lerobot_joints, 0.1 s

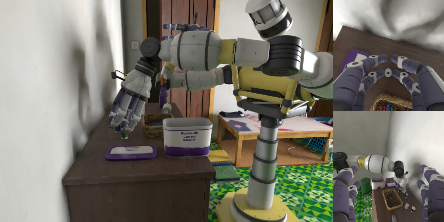R joints 77 39 -25 137 64 -77 123, 591 -117 1284, 71 69 -13, 70 -70 16, 202, tips 29 -117 235, 29 116 235, -29 116 235, -29 -116 235. L joints 108 2 -102 54 -89 71 -45, 995 -22 913, 45 -7 -89, -14 -99 0, 9, tips 29 20 232, 29 -15 231, -29 -25 234, -29 24 234. Torso joints 431. Camera 1243 800 1204, -48 -83 -26, -87 50 0
{"right_j1.pos": 77.2, "right_j2.pos": 39.2, "right_j3.pos": -25.1, "right_j4.pos": 137.2, "right_j5.pos": 64.1, "right_j6.pos": -77.0, "right_j7.pos": 122.7, "right_grip.pos": 100, "right_thumb_x.pos": 29.5, "right_thumb_y.pos": -116.6, "right_thumb_z.pos": 234.6, "right_index_x.pos": 29.5, "right_index_y.pos": 116.4, "right_index_z.pos": 234.7, "right_middle_x.pos": -29.5, "right_middle_y.pos": 116.4, "right_middle_z.pos": 234.7, "right_ring_x.pos": -29.5, "right_ring_y.pos": -116.4, "right_ring_z.pos": 234.7, "left_j1.pos": 108.1, "left_j2.pos": 2.3, "left_j3.pos": -102.1, "left_j4.pos": 54.2, "left_j5.pos": -88.6, "left_j6.pos": 71.0, "left_j7.pos": -45.1, "left_grip.pos": 5, "left_thumb_x.pos": 29.5, "left_thumb_y.pos": 19.6, "left_thumb_z.pos": 232.0, "left_index_x.pos": 29.5, "left_index_y.pos": -15.4, "left_index_z.pos": 231.1, "left_middle_x.pos": -29.5, "left_middle_y.pos": -24.8, "left_middle_z.pos": 233.6, "left_ring_x.pos": -29.5, "left_ring_y.pos": 23.9, "left_ring_z.pos": 233.9, "t1.pos": 431.5}

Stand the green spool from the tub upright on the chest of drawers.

{"right_j1.pos": 77.2, "right_j2.pos": 39.2, "right_j3.pos": -25.1, "right_j4.pos": 137.2, "right_j5.pos": 64.1, "right_j6.pos": -77.0, "right_j7.pos": 122.7, "right_grip.pos": 100, "right_thumb_x.pos": 29.5, "right_thumb_y.pos": -116.6, "right_thumb_z.pos": 234.7, "right_index_x.pos": 29.5, "right_index_y.pos": 116.3, "right_index_z.pos": 234.7, "right_middle_x.pos": -29.5, "right_middle_y.pos": 116.3, "right_middle_z.pos": 234.7, "right_ring_x.pos": -29.5, "right_ring_y.pos": -116.3, "right_ring_z.pos": 234.7, "left_j1.pos": 107.9, "left_j2.pos": 2.3, "left_j3.pos": -102.0, "left_j4.pos": 54.1, "left_j5.pos": -88.5, "left_j6.pos": 71.0, "left_j7.pos": -45.2, "left_grip.pos": 5, "left_thumb_x.pos": 29.5, "left_thumb_y.pos": 20.0, "left_thumb_z.pos": 231.8, "left_index_x.pos": 29.5, "left_index_y.pos": -15.0, "left_index_z.pos": 230.5, "left_middle_x.pos": -29.5, "left_middle_y.pos": -15.4, "left_middle_z.pos": 230.5, "left_ring_x.pos": -29.5, "left_ring_y.pos": 14.7, "left_ring_z.pos": 231.0, "t1.pos": 431.5}
